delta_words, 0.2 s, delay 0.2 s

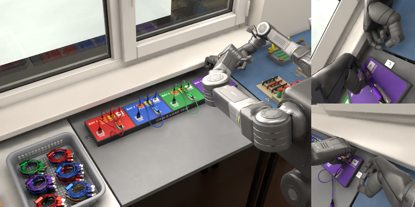R 368 1114 1472, -22 68 -70, -70 39 60, 9, tips 18 30 106, 17 64 108, 6 43 74, -10 40 66, -21 39 59. L 264 1125 1452, -22 98 1, 17 4 -99, 0, tips 17 -35 106, 19 -53 107, 6 -44 66, -10 -40 58, -21 -40 53. Base. Camera 1160, 0 67 75, 100 0 0

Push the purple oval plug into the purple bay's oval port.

R right 0 close 1t500500500i500500499m500500500r500500500l500500500 L left 1 tipaway 3 ccw 13 tipright 8t500491496i501506497m500499497r500499498l500499498 B500500500
